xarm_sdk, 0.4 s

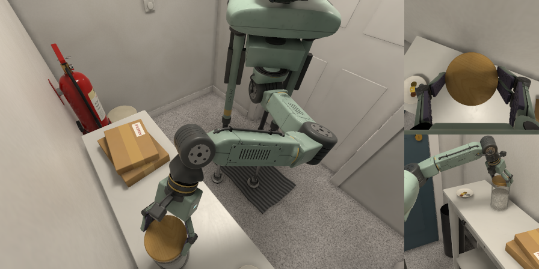R 842 -263 174, 47 -20 -86, -40 -92 0, 98. Camera 963 -165 682, -67 -9 -74, -15 99 1
arm.set_servo_cartesian([841.8, -263.0, 174.4, -180.0, -30.6, -23.6])
arm.set_gripper_position(693)

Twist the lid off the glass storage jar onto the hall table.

arm.set_servo_cartesian([842.0, -262.8, 186.8, -179.9, -30.6, -23.5])
arm.set_gripper_position(627)
